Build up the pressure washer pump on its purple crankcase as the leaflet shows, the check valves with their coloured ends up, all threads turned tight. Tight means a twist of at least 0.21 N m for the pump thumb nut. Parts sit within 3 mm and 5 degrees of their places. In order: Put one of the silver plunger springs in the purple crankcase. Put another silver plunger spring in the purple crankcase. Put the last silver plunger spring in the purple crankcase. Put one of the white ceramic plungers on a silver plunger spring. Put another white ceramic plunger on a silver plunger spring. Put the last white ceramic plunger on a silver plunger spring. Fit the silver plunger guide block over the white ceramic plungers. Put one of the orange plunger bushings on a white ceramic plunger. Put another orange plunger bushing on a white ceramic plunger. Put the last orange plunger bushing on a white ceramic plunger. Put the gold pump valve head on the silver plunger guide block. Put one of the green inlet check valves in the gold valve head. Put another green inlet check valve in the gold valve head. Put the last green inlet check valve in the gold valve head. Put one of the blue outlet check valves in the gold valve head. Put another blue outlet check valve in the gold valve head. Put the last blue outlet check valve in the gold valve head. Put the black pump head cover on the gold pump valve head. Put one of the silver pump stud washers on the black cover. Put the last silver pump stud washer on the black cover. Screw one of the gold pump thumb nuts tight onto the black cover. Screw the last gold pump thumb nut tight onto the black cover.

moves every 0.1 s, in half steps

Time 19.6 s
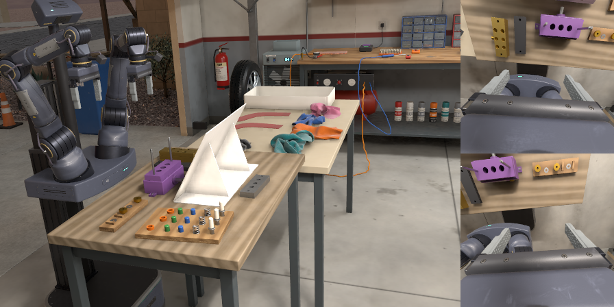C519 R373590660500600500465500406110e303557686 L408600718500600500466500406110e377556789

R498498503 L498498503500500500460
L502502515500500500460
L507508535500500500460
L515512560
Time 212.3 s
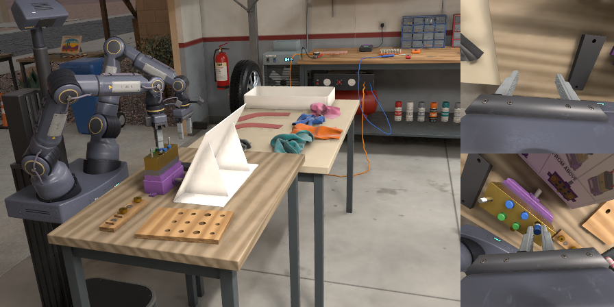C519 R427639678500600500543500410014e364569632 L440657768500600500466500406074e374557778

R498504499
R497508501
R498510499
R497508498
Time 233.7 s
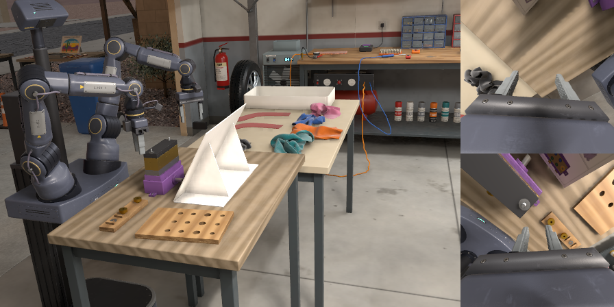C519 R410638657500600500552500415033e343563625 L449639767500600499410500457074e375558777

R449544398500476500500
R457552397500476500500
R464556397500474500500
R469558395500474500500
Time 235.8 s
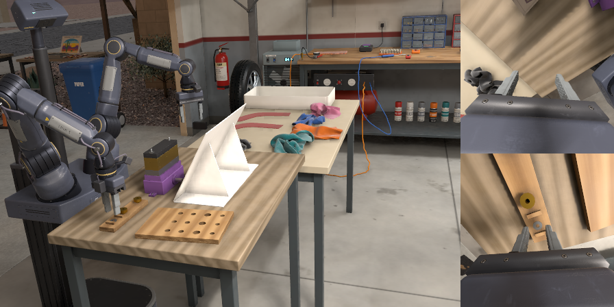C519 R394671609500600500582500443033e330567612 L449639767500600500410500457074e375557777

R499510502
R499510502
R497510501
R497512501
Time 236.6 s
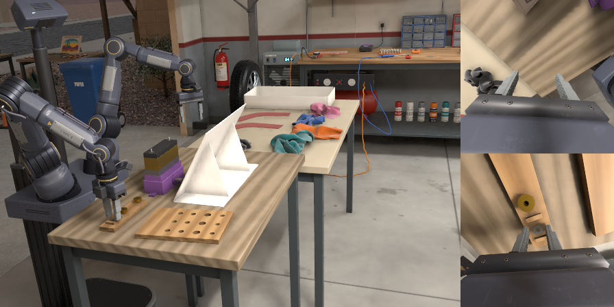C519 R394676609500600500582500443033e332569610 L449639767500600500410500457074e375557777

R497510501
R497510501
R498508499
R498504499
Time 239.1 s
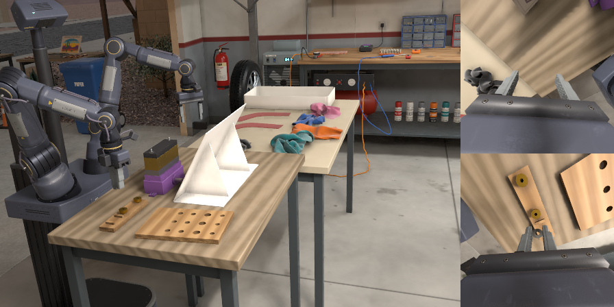C519 R400651623500600500577499437020e327563619 L449639767500600500410500457074e375557777

R537432594500514500500
R538444600502518501500
R539454602502518501500
R541460606500518500500
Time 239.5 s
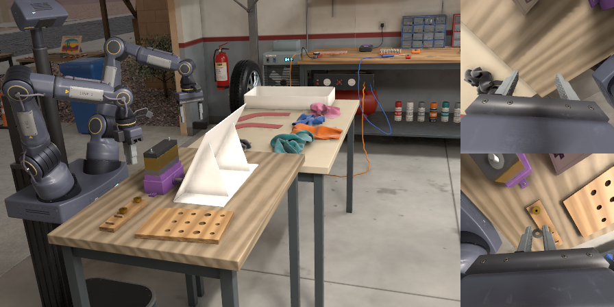C519 R408639645500600500569500427020e334562622 L449639767500600500410500457074e375557777

R541466606500520500500
R542470609501520498500
R542476609501520498500e580514527
R543480612501518498500
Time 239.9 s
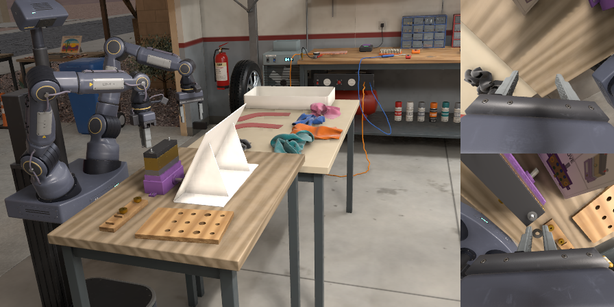C519 R418633669500600500557500418020e350564626 L449639767500600500410500457074e375557777

R544486610500518500500
R545490613500516500500
R543496612501514498500
R537506599501512498500
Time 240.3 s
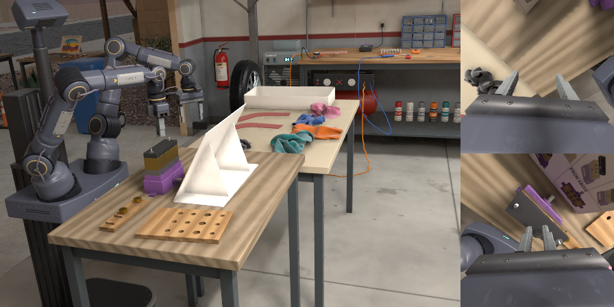C519 R428632693500600499547499412020e367569640 L449639767500600500410500457074e375557777

R532512587501510498500
R522518557501508498500
R513522533
R503514514503502499500
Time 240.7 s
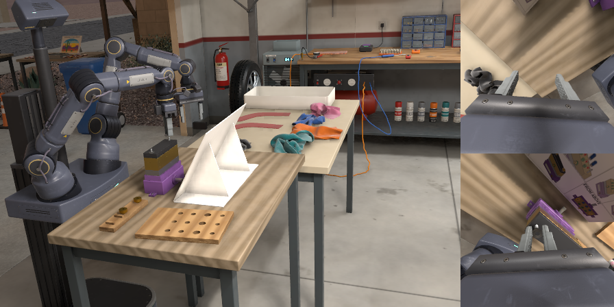C519 R433636705500600499543500410020e376573650 L449639767500600500410500457074e375557777

hold
hold
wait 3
R498498496
R496498495
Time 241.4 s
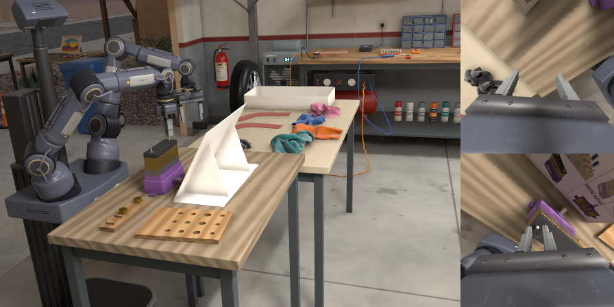C519 R433636705500600500543500410020e376573650 L449639767500600500410500457074e375557777

hold
hold
hold
R500500500
R503498502
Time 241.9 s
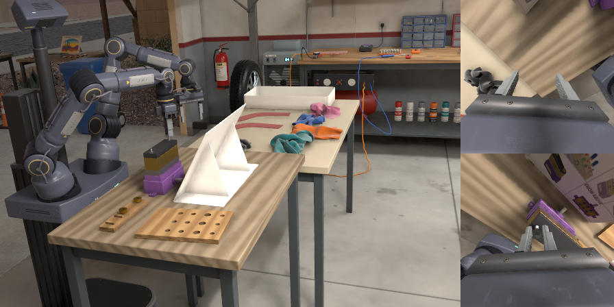C519 R433636705500600500543500410020e376573650 L449639767500600500410500457074e375557777

R504500505
R501506503
R498510499
R498510496
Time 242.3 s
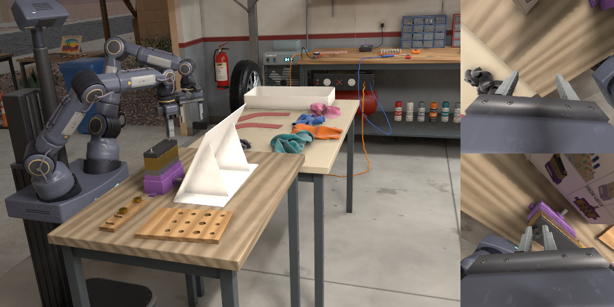C519 R434637705500600500543500410020e377574651 L449639767500600500410500457074e375557777

R497510498
R497510498
R498510499
R498510499
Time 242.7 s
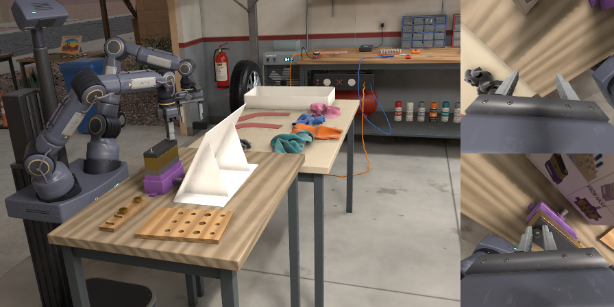C519 R434640705500600500543500410020e377574651 L449639767500600500410500457074e375557777

R497508498500500500513
R497504498
hold
hold
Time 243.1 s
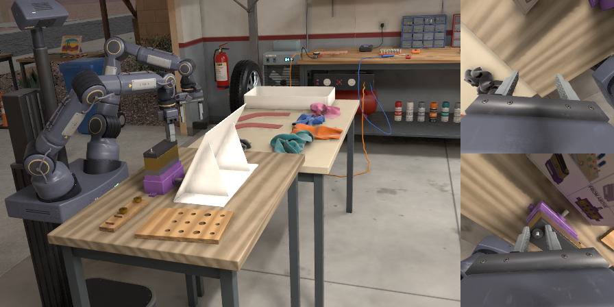C519 R433641705500600500543500410033e378574651 L449639767500600500410500457074e375557777

hold
hold
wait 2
R496478495500498500500
R492458486500492500507e490494489
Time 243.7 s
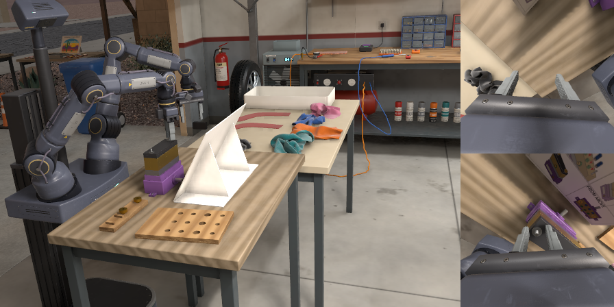C519 R433638705500600500544500410033e377574651 L449639767500600500410500457074e375557777

R480450463500482500500e476486470
R472452434498474499500e461480449
R460466411500464500500
R454484398500454500500
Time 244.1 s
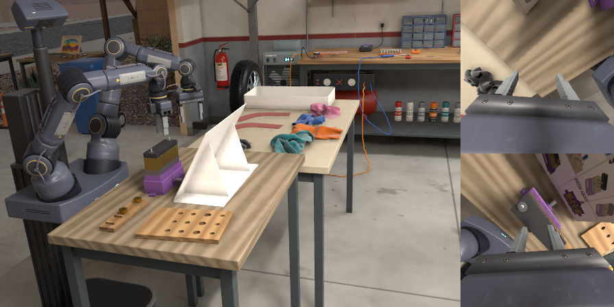C519 R427630689500600500563500422040e369570640 L449639767500600499410500457074e375557777

R451502391500446500500
R452514392500440500500
R454528393500436500500
R456540399500436500500
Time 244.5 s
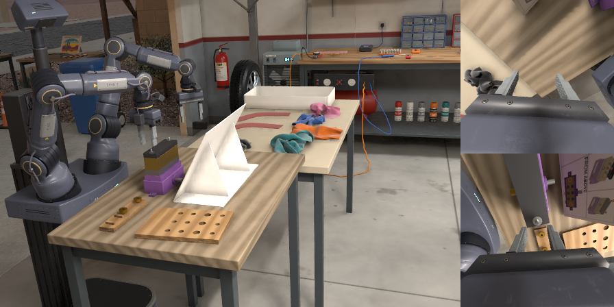C519 R417634666501600500591500458040e354567625 L449639767500600499410500457074e375557777

R457554404499436502500
R461566414499438502500e455510454
R465580426500442500500
R471588439500446500500
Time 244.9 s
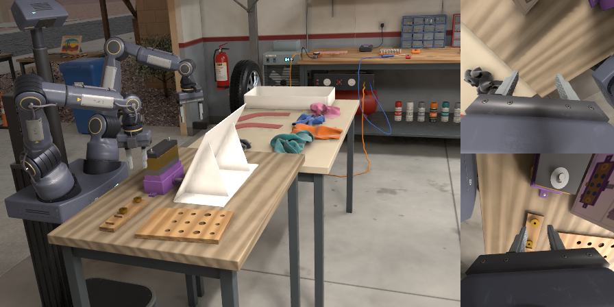C519 R410650648500600500600500502040e343569615 L449639767500600499410500457074e375557777

R479590457498452499500
R488584474498460499500
R492564486500472500500
R497542493500482500500
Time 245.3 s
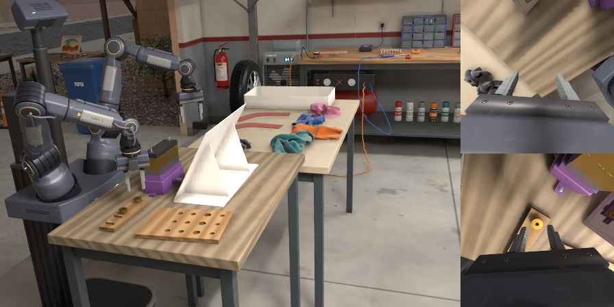C519 R407667643500600500596500528040e346574609 L449639767500600500410500457074e375557777

R497520498
hold
hold
hold
R496514500
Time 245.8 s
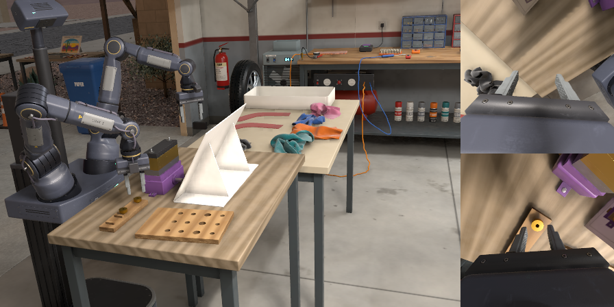C519 R407668643500600500595500530040e347575608 L449639767500600500410500457074e375557777

R493530500
R493532500
R497528501
R498520499
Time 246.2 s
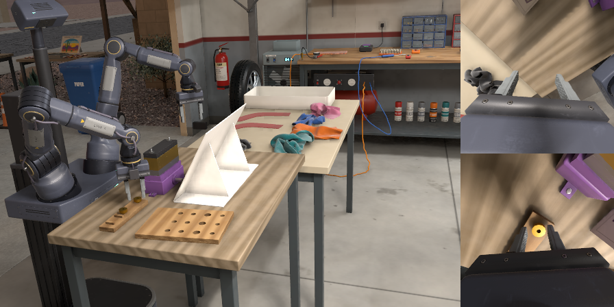C519 R407675643500600500595500530040e350577607 L449639767500600500410500457074e375557777

R498514499
hold
R497502501
R497500501500500500461
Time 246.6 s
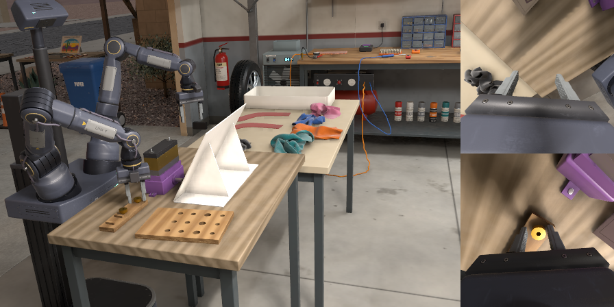C519 R407677643500600500595500530040e351578607 L449639767500600500410500457074e375557777

hold
hold
hold
hold
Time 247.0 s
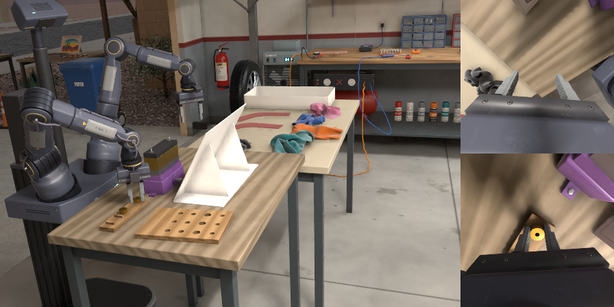C519 R407677643500600500595500530027e351578607 L449639767500600500410500457074e375557777

hold
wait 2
R498480499501498498500
R497458501501492498500
R498436503500478500500e473486502
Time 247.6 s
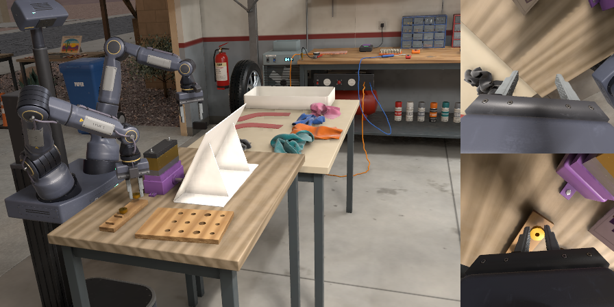C519 R407671644500600500594500535027e348576608 L449639767500600500410500457074e375557777

R501420505500460500500
R506406513500440500500
R509400524500424500500
R513402536500412500500
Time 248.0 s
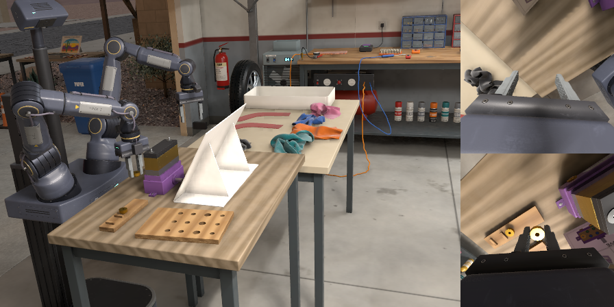C519 R409651648500600500567500574027e343573609 L449639767500600500410500457074e375557777

R519408546500406500500
R525422559500404500500
R531434572500404500500
R530460571500416500500e578530514
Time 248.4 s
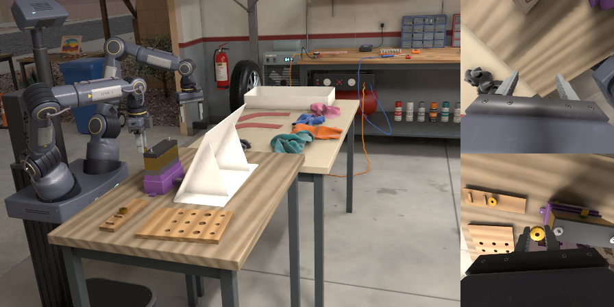C519 R415635661500600500502500600027e352575611 L449639767500600500410500457074e375557777

R527482565500430500500
R519500546500448500500
R511510528501466498500
R503508511501482498500
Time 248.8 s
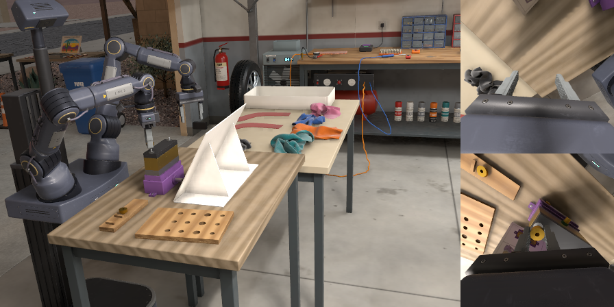C519 R419635670500600500468500595027e364580614 L449639767500600500410500457074e375558777

hold
hold
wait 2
R495500497
hold
